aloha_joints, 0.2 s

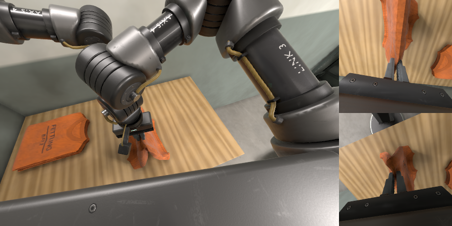R joints 115 -15 -96 117 -68 15 37, 303 74 295, 0 0 -100, -10 99 0, 8. L joints 112 17 -110 106 -71 17 4, 496 126 295, -1 -1 -100, -11 99 -1, 8. Torso joints 824. Base. Head -8 56. Camera 121 -9 707, 55 -8 -83, -14 -99 0
[1.962, 0.300, -1.922, 1.857, -1.239, 0.299, 0.077, 0.07, 1.999, -0.259, -1.679, 2.038, -1.183, 0.270, 0.652, 0.07, 0.824, 0.000, 0.000, 0.000, -0.141, 0.979]

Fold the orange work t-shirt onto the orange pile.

[1.997, 0.319, -1.942, 1.874, -1.227, 0.324, 0.072, 0.04, 2.031, -0.274, -1.667, 2.009, -1.171, 0.305, 0.648, 0.05, 0.824, 0.000, 0.000, 0.000, -0.139, 0.979]
